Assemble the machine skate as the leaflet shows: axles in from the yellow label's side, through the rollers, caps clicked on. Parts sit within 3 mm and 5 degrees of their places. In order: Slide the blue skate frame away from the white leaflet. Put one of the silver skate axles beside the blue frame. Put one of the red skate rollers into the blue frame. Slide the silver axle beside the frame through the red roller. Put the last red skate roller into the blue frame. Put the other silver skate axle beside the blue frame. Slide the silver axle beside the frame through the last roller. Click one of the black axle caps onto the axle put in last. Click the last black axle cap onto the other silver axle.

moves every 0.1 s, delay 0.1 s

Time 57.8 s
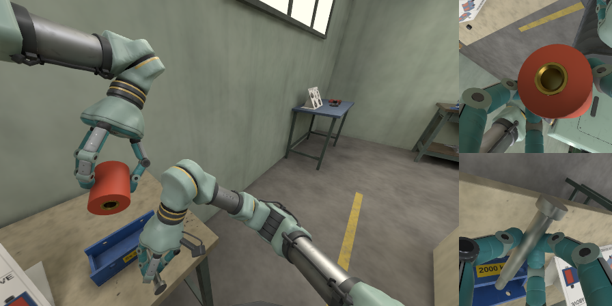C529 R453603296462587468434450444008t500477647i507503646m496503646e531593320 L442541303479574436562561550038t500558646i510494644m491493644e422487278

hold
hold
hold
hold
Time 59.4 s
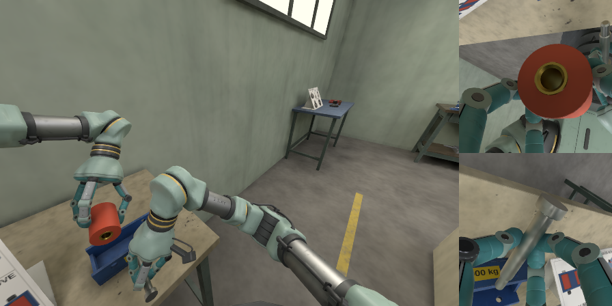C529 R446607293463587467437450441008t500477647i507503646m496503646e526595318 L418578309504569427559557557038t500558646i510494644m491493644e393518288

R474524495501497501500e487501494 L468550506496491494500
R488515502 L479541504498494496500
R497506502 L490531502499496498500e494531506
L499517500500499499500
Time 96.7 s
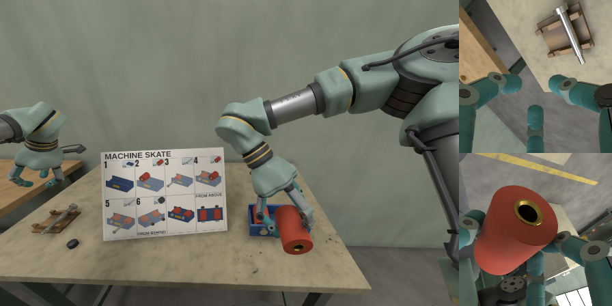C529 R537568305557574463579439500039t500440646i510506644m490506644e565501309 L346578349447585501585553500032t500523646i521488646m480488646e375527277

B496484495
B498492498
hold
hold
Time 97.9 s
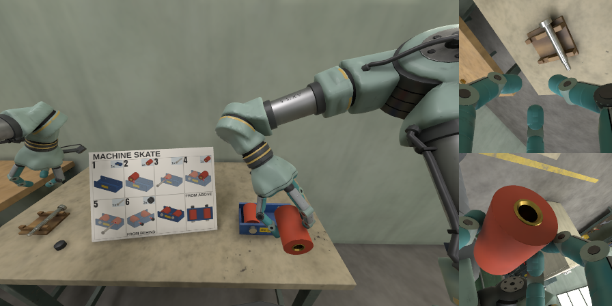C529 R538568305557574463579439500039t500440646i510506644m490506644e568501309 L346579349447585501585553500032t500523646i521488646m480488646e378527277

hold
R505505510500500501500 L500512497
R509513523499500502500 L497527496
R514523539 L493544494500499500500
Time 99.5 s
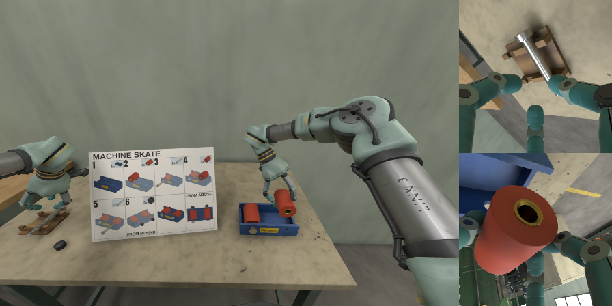C529 R552596348551576459583445503039t500440646i510506644m490506644e565524322 L343602346447585500585553500032t500523646i521488646m480488646e373539276

hold
hold
L493510499
L485523499
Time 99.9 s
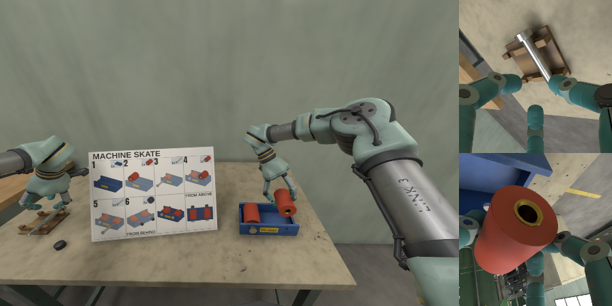C529 R552596349551576459584445502039t500440646i510506644m490506644e566525323 L343601346447585500585553500032t500523646i521488646m480488646e373538276

L478535499
L477537499
L480531498
L486522498
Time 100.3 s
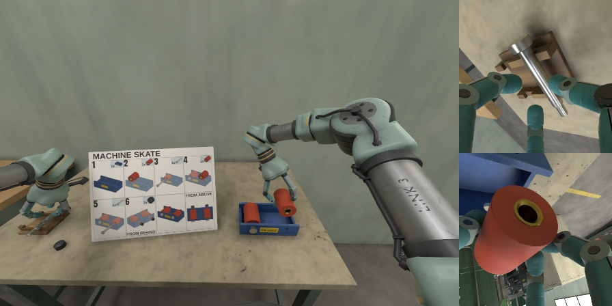C529 R552596349551576459584445502039t500440646i510506644m490506644e566525323 L335613346447585499585553500032t500523646i521488646m480488646e372545277

L493511498
hold
hold
L501498499
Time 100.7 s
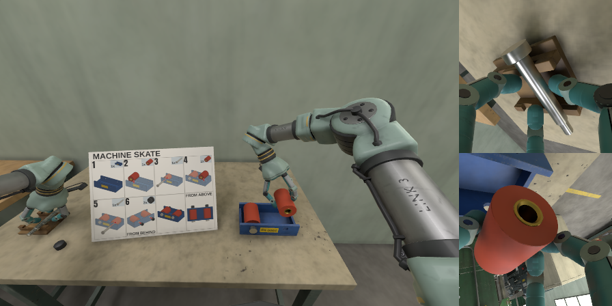C529 R552596349551576459584445502039t500440646i510506644m490506644e566525323 L332618346447585500585553500032t500523646i521488646m480488646e372549278

hold
Lt500497500i498501500m503502500
Lt500496500i497502500
Lt500496500m503502500
Lt500501500i497502500m503502500
Li497502501m503502501
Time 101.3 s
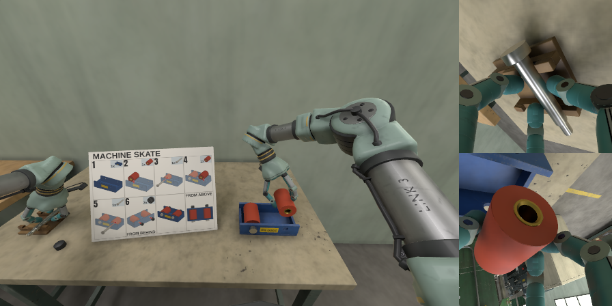C529 R552596349551576459584445502039t500440646i510506644m490506644e566525323 L332618346447585500585553500026t500521647i519489646m482490646e372549278

Li497502501m504502501
Li496502500m504502500
Li495503500m505503500
Li495503500m505503500
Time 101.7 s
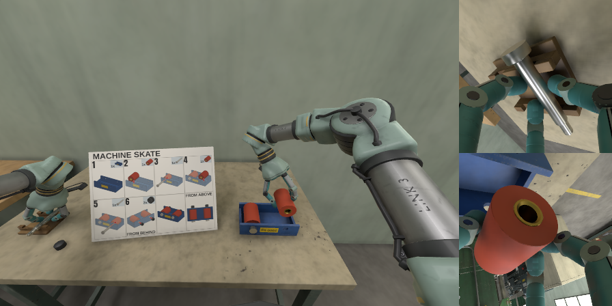C529 R552596349551576459584445502039t500440646i510506644m490506644e566525323 L332618346447585500585553500021t500523647i515492647m486492647e372549278

Li495503500m505503500
Li495503499m506504499
Li494504499m506504499
Li494504499m506504499
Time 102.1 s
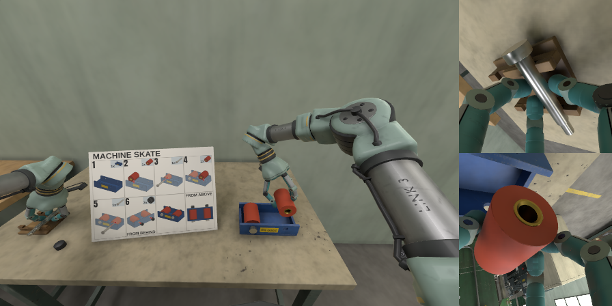C529 R552596349551576459584445502039t500440646i510506644m490506644e566525323 L332618346447585500585553500015t500523647i510494647m491494648e372549278

hold
Lt500496499i495504497m505505496
Lt500491497i490507493m511508492
Lt500486494i484510488m517511487
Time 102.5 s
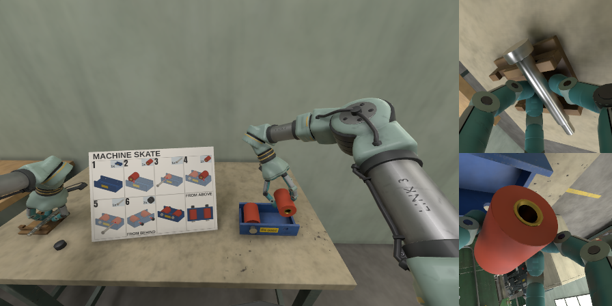C529 R552596349551576459584445502039t500440646i510506644m490506644e566525323 L332618346447585500585553500011t500524647i507495648m494495648e372549278

Lt500486494
R501499498 L501496498t500486494i484510489m517511488
R502506496500501501500 L502483499
R504513494500502501500 L504468498501498500500
R504513494 L515453497503493498500
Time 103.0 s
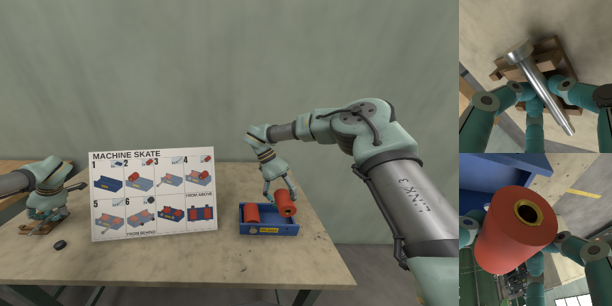C529 R552596348551576459584445502039t500440646i510506644m490506644e567525323 L332617346447585500585553500008t500523646i506496646m495496647e372549277

L529445494506487495500
L542442492509481493500
L549442490510476492500
L553443489511474491500
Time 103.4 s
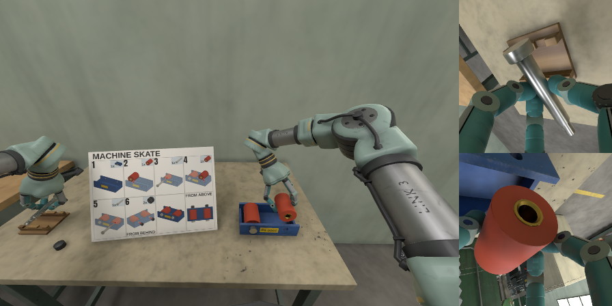C529 R553600347550576459584446501039t500440646i510506644m490506644e568527323 L340600345451587499586549514008t500523647i506496646m495496647e372539275

L555444489511474491500
L558447489511474491500
L560449489510473491500
L563454489509473490500
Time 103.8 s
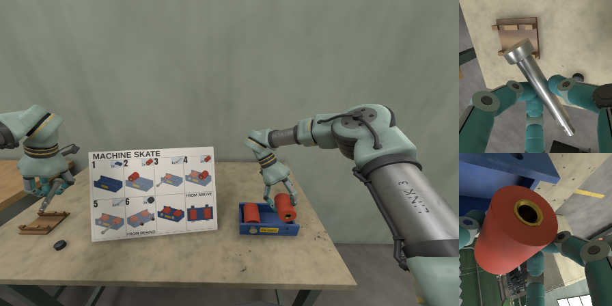C529 R553600347550576458584446501039t500440646i510506644m490506644e568527323 L359582342461592498581535546008t500523646i506496646m495496647e374528272

L566458488509473490500
R501498499 L569464487508473491500
L571468486507473491500
L572474486505473491500e514493514
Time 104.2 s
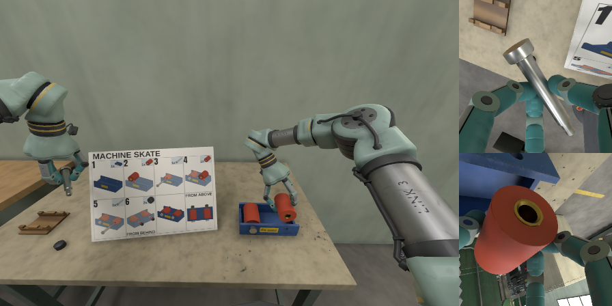C529 R553600347550576458584446501039t500440646i510506644m490506644e568527323 L381568338473596498565520574008t500523646i506496646m495496647e378520272

L574479487504473491500
L574484486504473491500
L575487486504474491500
L575490486503474491500
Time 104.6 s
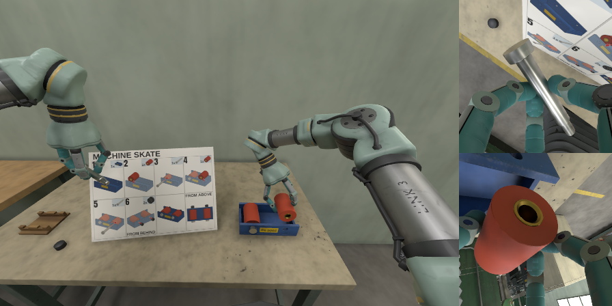C529 R553600347550576459584446501039t500440646i510506644m490506644e568528324 L407560334484599497539509592008t500523646i506496646m495496647e382518276

L575492486502474491500
L575496486501474491500
L575498485501474491500e527520537
L575501486500474492500
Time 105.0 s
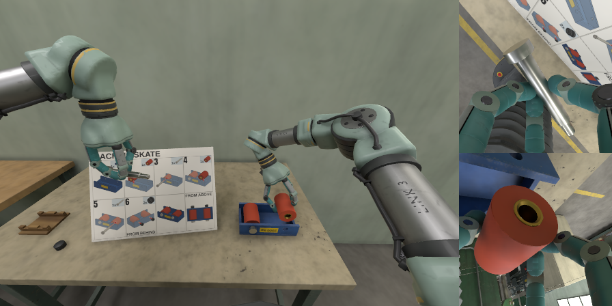C529 R553600347550576459584446501039t500440646i510506644m490506644e568528324 L433558330495600497509504600008t500523646i506496646m495496647e388520285

L575504486499473492500
L575507486498473491500
L574510485498473491500
L574512486497474491500
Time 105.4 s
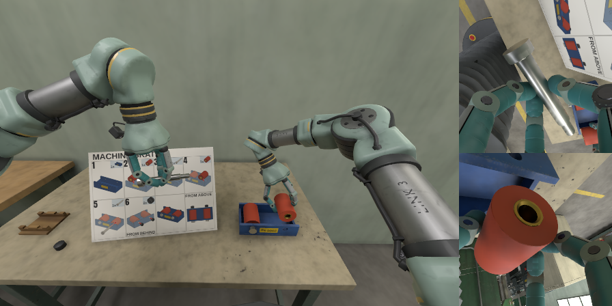C529 R553600347550576459584446501039t500440646i510506644m490506644e568528323 L460559325505600497478505597008t500523646i506496646m495496647e399529298

L573515486496474491500e552540534
L572519486496473491500
L570523486495473491500
L568528486494473491500
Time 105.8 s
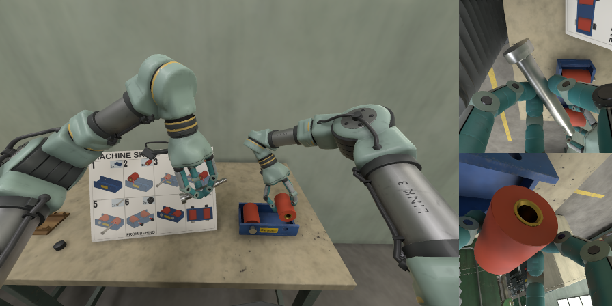C529 R553600347550576459584446501039t500440646i510506644m490506644e568528323 L486565321517598496450512586008t500523646i506496646m495496647e417541310

L565532487493473491500
L562538487492473491500e546552508
L559542488492473491500e543555503
L556546488491473491500e539557498
